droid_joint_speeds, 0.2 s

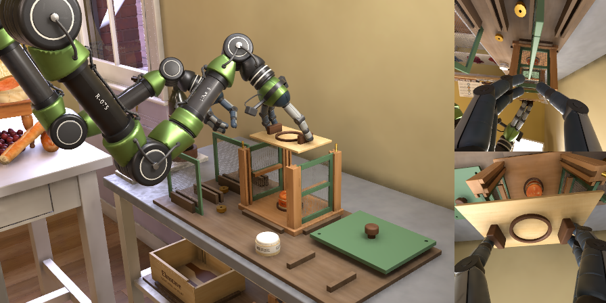R joints -3 22 109 -42 -102 -100, 641 -265 252, 43 1 -90, -4 100 -1, 119, tips 0 -67 147, 12 69 147, -12 68 147. L joints -8 17 98 32 -63 -151, 629 -10 211, 3 -77 -64, 100 4 0, 18, tips 0 18 145, 12 -17 146, -12 -17 147. Torso joints 709. Base. Camera -236 -1290 688, 52 78 -34, 82 -57 -6

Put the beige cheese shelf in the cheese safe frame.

[-0.06, -0.08, -0.15, 0.00, 0.14, 0.19, 0.18, 0.000, 0.000, 0.000, 0.000, 0.000, 0.000, 0.000, 0.000, 0.000, 0.00, 0.00, 0.01, 0.00, 0.00, 0.00, 0.86, 0.000, 0.000, 0.000, 0.000, 0.000, 0.000, 0.000, 0.000, 0.000, 0.000, 0.000, 0.000, 0.00]
